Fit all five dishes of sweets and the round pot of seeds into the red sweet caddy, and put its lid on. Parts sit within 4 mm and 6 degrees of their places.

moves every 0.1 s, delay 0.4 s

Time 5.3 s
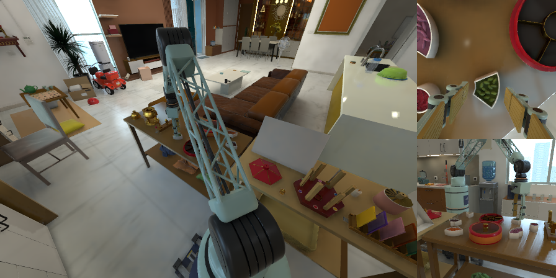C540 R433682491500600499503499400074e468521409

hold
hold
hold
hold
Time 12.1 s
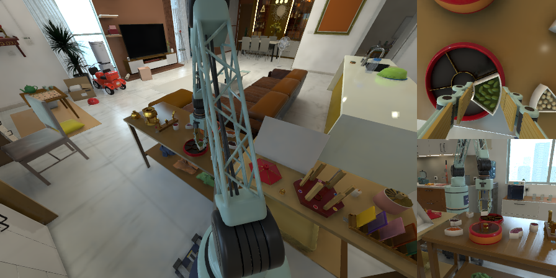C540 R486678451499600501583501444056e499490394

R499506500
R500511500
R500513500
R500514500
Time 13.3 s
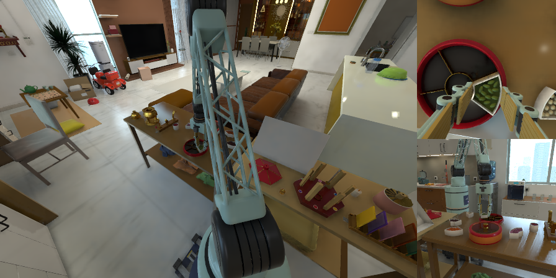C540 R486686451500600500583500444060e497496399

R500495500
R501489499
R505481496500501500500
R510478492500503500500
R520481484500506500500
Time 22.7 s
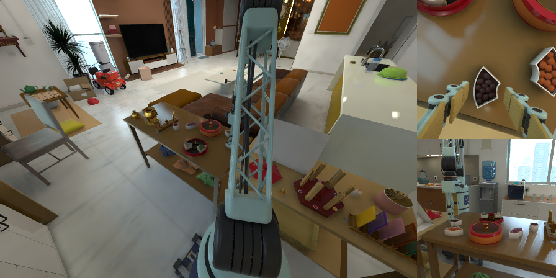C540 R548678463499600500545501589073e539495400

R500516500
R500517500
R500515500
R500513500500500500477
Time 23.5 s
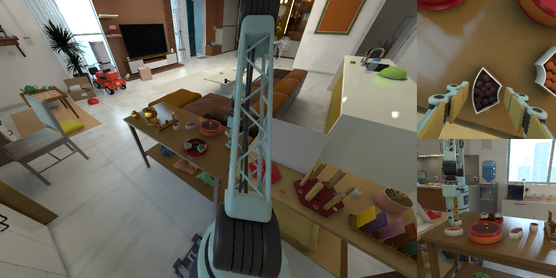C540 R548686463500600499545501589073e539500404

hold
hold
R500501500501500500490
hold
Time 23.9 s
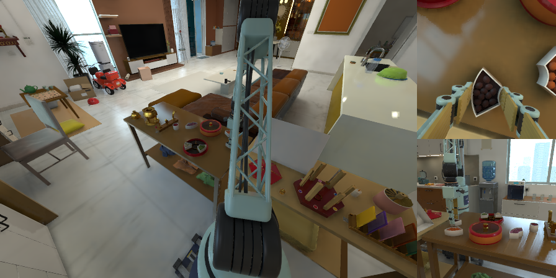C540 R548688463500600500545501589057e540501405

hold
R499497500
R497491500500502500500
R490481501500507500500
R481473502500513500500
R470470502499520500500
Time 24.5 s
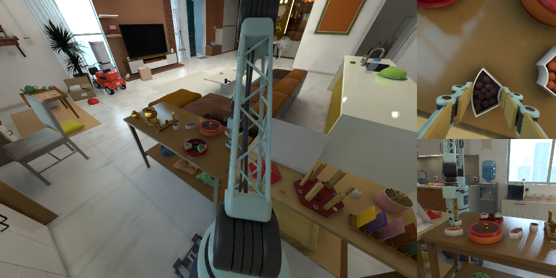C540 R548688463500600500545500589057e540501405

R462473503499526500500
R456482504499531500500
R453491505500533501500
R453497505500533501500
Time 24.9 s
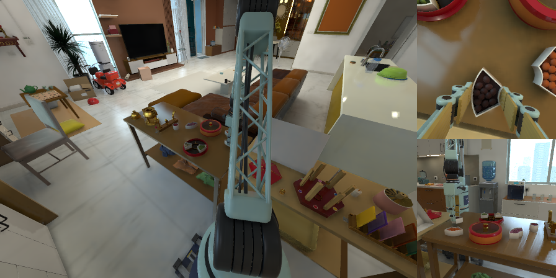C540 R543681464500600501553500585057e536496401

R453499505500533501500
R452500504500533501500
R452500504501533501500
R452499504501533502500
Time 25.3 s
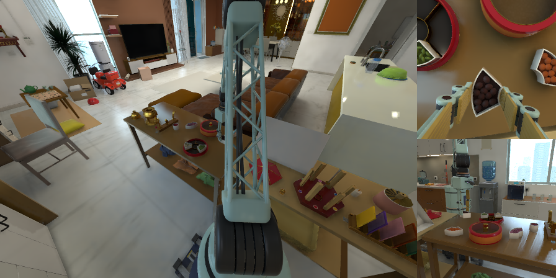C540 R526673465501600500584499555057e524491398

R453500504501533502500
R452501504500533502500
R452501505500533501500
R453502505500533501500
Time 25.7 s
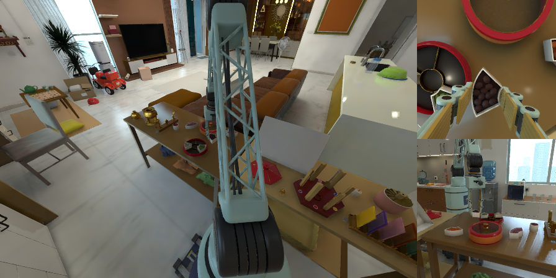C540 R506673467502600500600498510057e511492398

R454504504501532501500
R459504503501529502500
R465502503501524502500
R476501502500517502500
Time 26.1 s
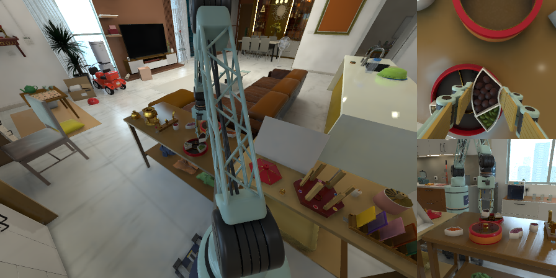C540 R486673468501600500593499462057e499495398

R485502501500511501500
R494501501
hold
hold
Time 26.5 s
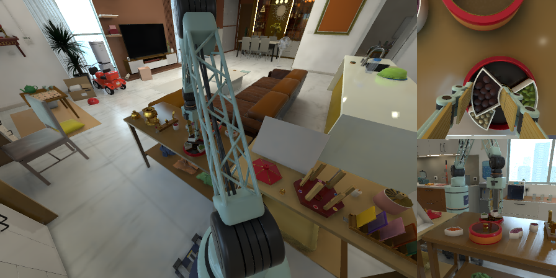C540 R469674470501600500569499428057e488498399

hold
R500503500
R500507500
R500514500
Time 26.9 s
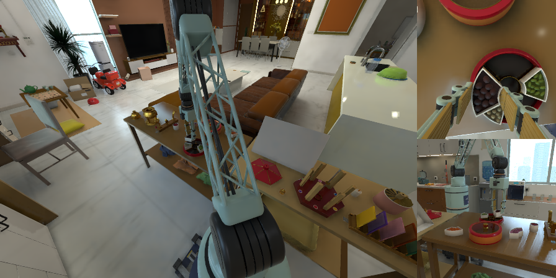C540 R465675470501600500562500421057e486499399

R500518500
R500520500
R500519500
R500514500
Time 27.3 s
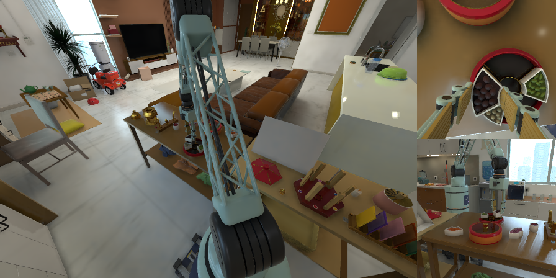C540 R465676470500600500562500421057e486500399

R500508500501500500517
hold
hold
hold
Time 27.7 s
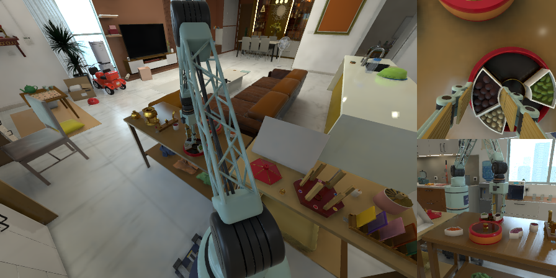C540 R465684470500600500562499421057e485505403

R500500500
hold
hold
R500496500
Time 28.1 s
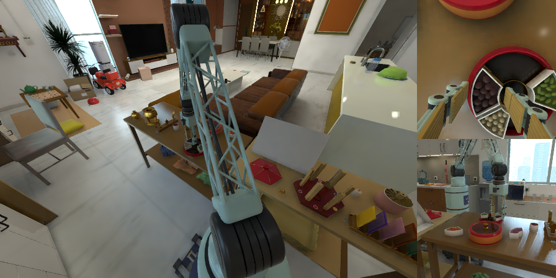C540 R465686470500600500562500421074e485506404

R500491501
R500484503500501500500
R499480508
R498481519500502500500
R497486529499503500500
R497495540499505500500
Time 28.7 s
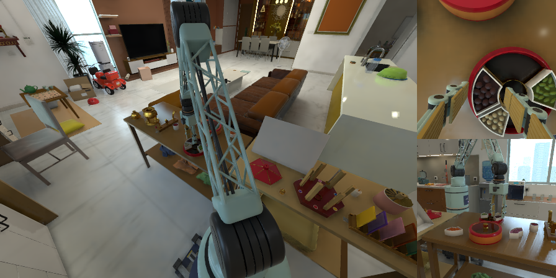C540 R465684470500600501562500421074e485505403

R496499547500506500500
R496502551501506500500
R495503553501506501500
R495503553502506501500
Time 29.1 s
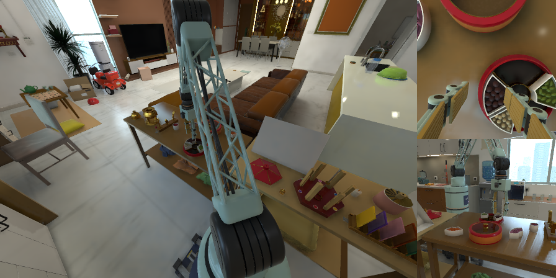C540 R464676479500600500559499419074e486503403

R495504553502506500500
R495504553502506500500
R495505552502506500500
R496504546503506501500
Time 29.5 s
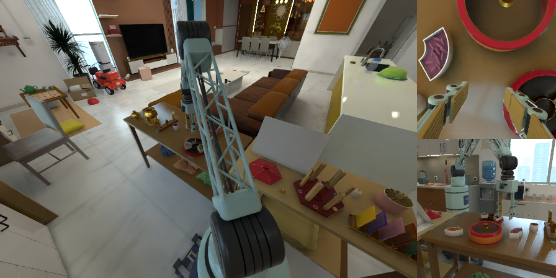C540 R462677500500600498551498414074e486516412

R496503538503505501500
R498503527
R498503517503502500500
R499501508
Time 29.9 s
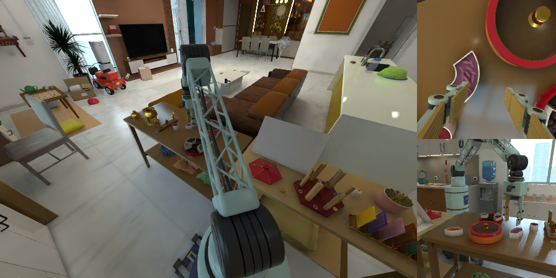C540 R460678521501600497544497410074e485534422

hold
hold
hold
R499506500
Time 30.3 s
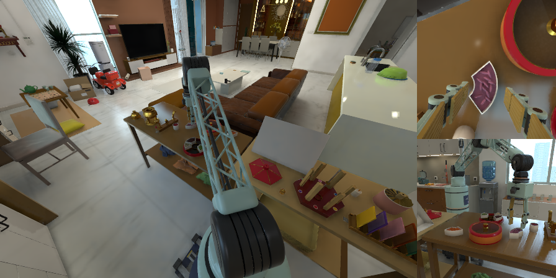C540 R459678531501600499540499408074e485546427

R499512500
R500517501
R501517500
R500516500
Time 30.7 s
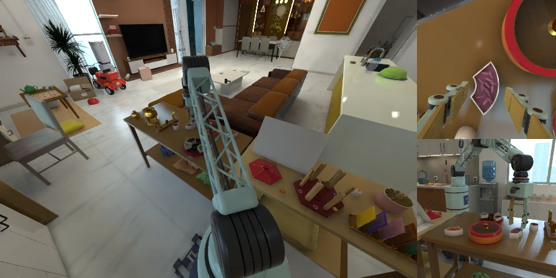C540 R459678531500600500540500408074e485545427

R500513500500500500476
R500507500
R500503500
hold
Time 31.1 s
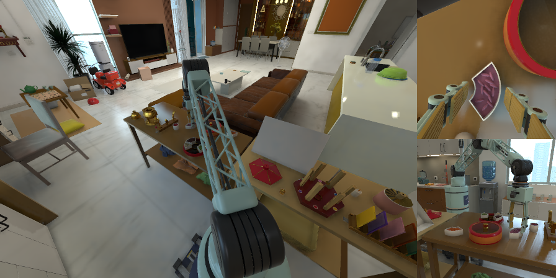C540 R459685531501600500540500408074e485549428

hold
R500501500
hold
hold
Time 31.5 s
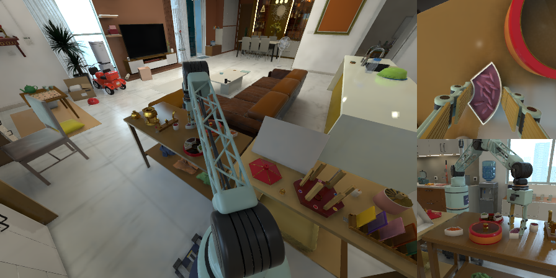C540 R459688532501600500540500408057e485551429

R500501500500500500490
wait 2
R501496499500499501500
R501490497500497501500
R504478491500492500500
R506468483500485500500
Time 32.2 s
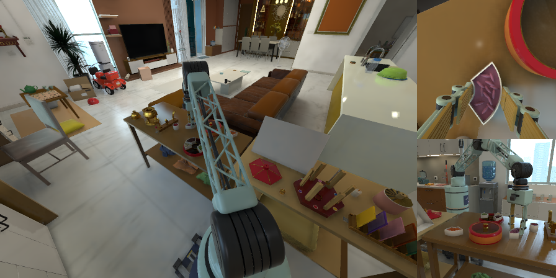C540 R459688532501600500540500408057e485551429

R510462473500477500500
R513464466499471500500
R516473461498467499500
R516483460498465499500
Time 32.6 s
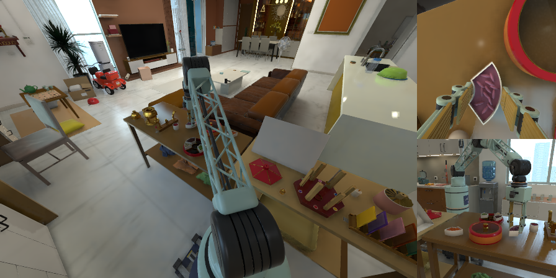C540 R460682529500600501547501412057e486546427

R516494460497464499500
R516499459497464499500
R517503460498465499500
R517504459498465499500
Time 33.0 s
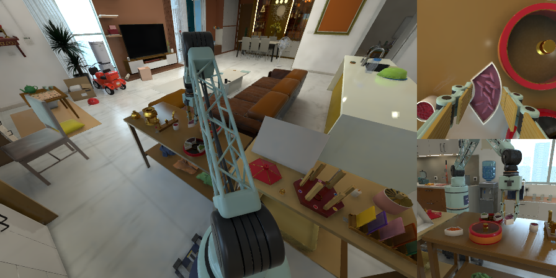C540 R466670515499600503580502440057e489524417

R516505459498465499500
R516507460498465499500
R516507460498465499500
R516507461498466499500
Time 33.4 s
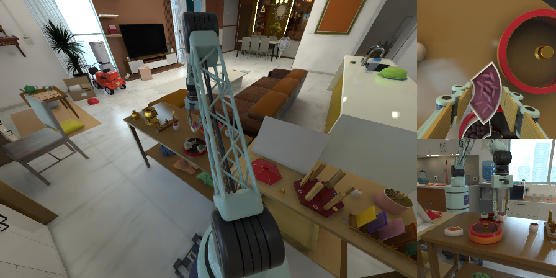C540 R473670498499600502599501487057e493510409

R514507464498469499500
R512505469499473499500
R509503478498481499500
R505502486498488499500
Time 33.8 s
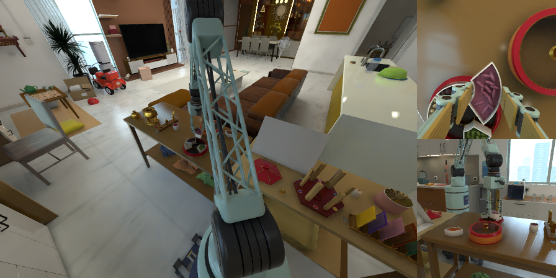C540 R480673481499600502593500538057e496501403

R502501494498494500500
hold
hold
hold
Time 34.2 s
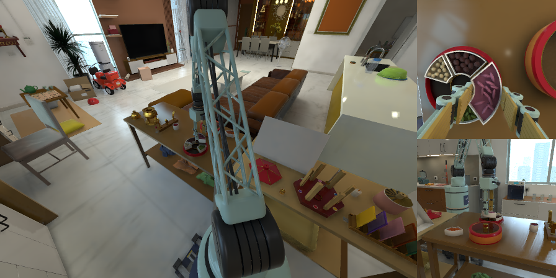C540 R484675470500600501574499567057e498496399

R501502500
R501506501
R500514501
R500519500
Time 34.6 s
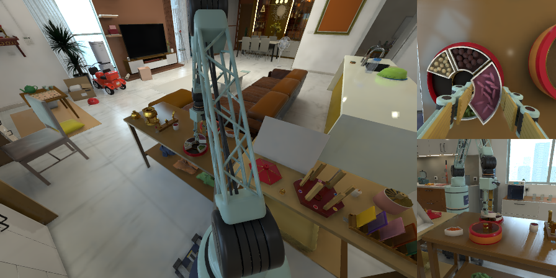C540 R484675469500600500572501569057e499496399

R500521500
R500518500501500500500
R500512500
R500508499500500500517
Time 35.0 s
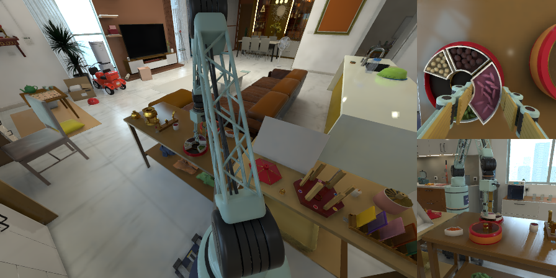C540 R484679469500600499572501569057e498498401

hold
hold
hold
hold
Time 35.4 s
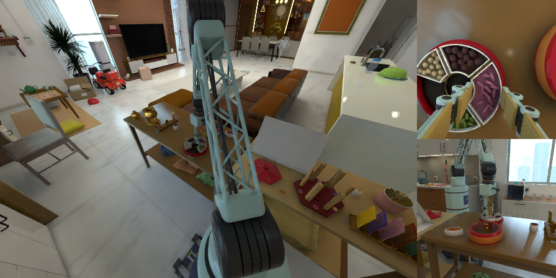C540 R485686469500600500572500569057e498502405

hold
R500496500
R501490501
R505480503500499500500
R512474505500497500500
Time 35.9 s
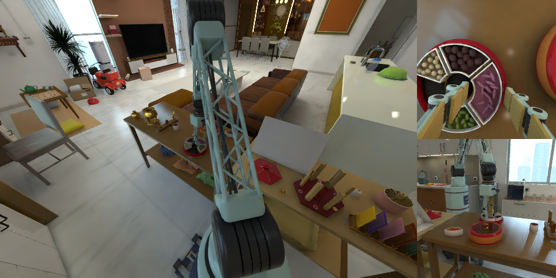C540 R485686469500600500572500569074e498503405

R523476511500495500500
R534483516500492500500
R544493521500489500500
R550498522500488500500
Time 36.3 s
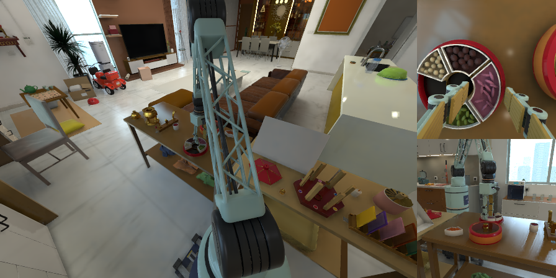C540 R485682469500600500572500570074e498500403

R553500524500488499500
R553501524500488499500
R553501524501488499500
R553502524501487499500
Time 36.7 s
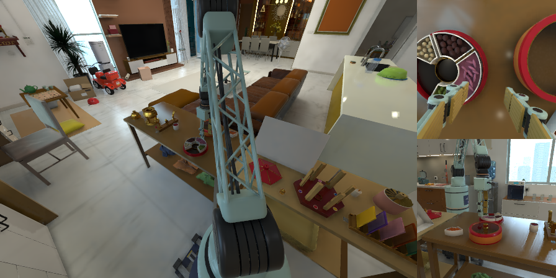C540 R498674475499600500563500577074e508497402

R553505525501487499500
R552507524501488499500
R547508522501489499500
R541508519502491498500
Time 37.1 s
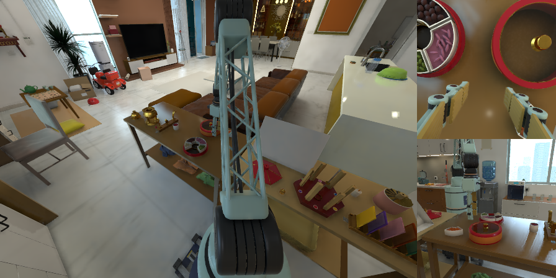C540 R520674485499600499549501587074e522502407

R528506513502493498500
R517503508
R508501504501498499500
hold
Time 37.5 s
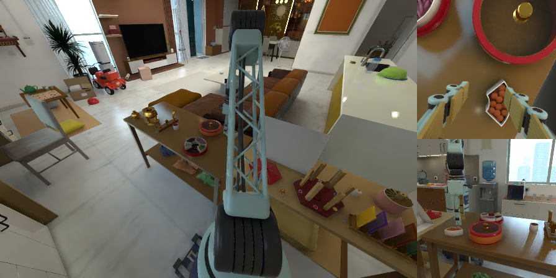C540 R541677495498600499532502595074e535510412

hold
hold
hold
hold
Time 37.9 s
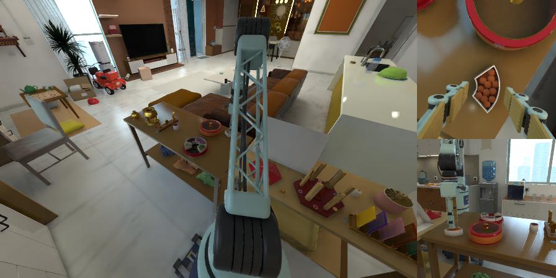C540 R550678499499600499525501597074e540513414

R500506500
R500512501
R500517501
R500517500
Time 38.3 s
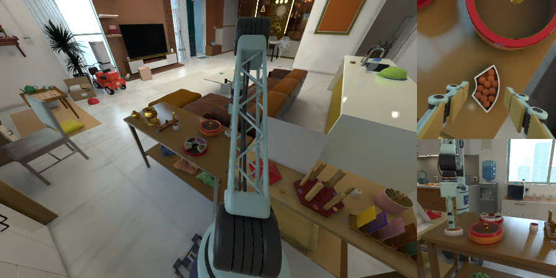C540 R550678499499600500525500597074e540513414

R500516500
R500513500501500499476
R500508500
R499503499500500500500
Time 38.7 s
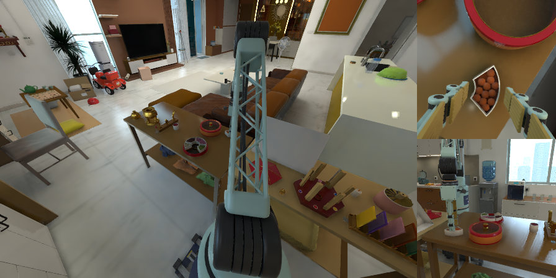C540 R550683499499600500525501597074e540516416

hold
R500500500
hold
hold
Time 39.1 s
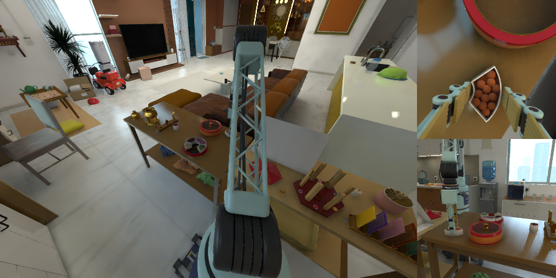C540 R550688500500600500525500597058e540519417

R500500500500500500490
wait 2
R499496499500501500500
R498490498500503500500
R493479495500508500500
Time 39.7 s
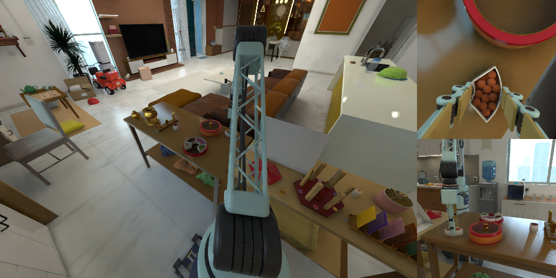C540 R550688499500600500525500597057e540519418

R487471492500514500500
R480469487500522500500
R474474483499529500500
R470484480498533500500
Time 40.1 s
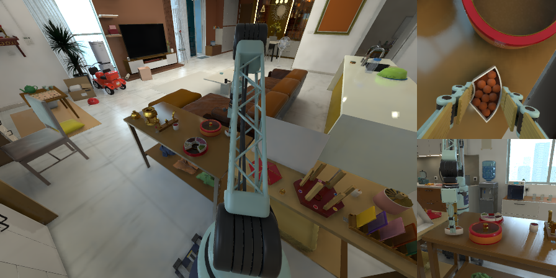C540 R549685499500600500528500596056e539518417

R469492479498534501500
R470498479499534501500
R470499480499535501500
R469500479499535501500
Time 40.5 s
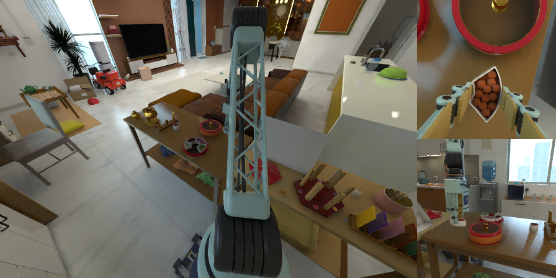C540 R540674493500600501559499580056e534507410

R468501479499535501500
R469499479499534501500
R469499479499534501500
R470500479499535501500
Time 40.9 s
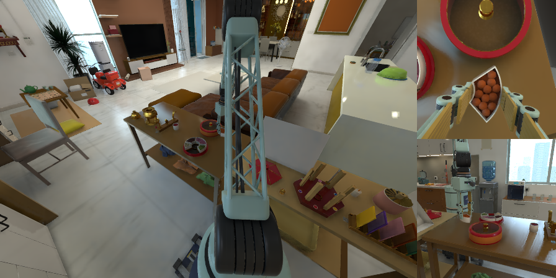C540 R528673484500600501591499541056e527501406

R470500479499535501500
R469499479499535501500
R469500480499535501500
R469500479499535501500
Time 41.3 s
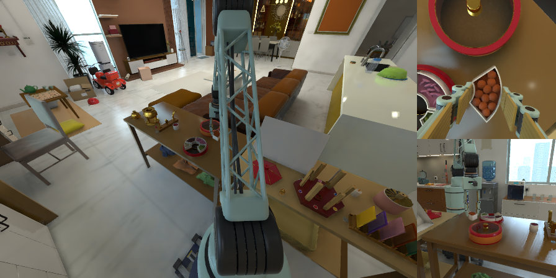C540 R515673475500600501600500493056e518496402

R469499479499534501500
R469499479499534501500
R470499479499535501500
R470500479499535501500
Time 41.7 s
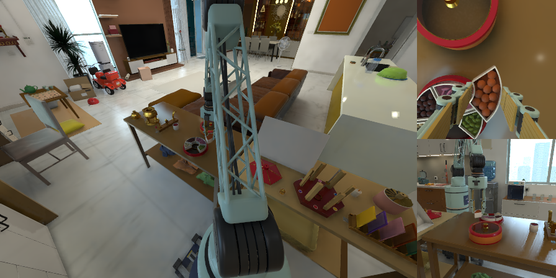C540 R502673467501600501583500444056e510493398

R469500479499535501500
R469501480499535501500
R470501480499534501500
R473502481500531501500
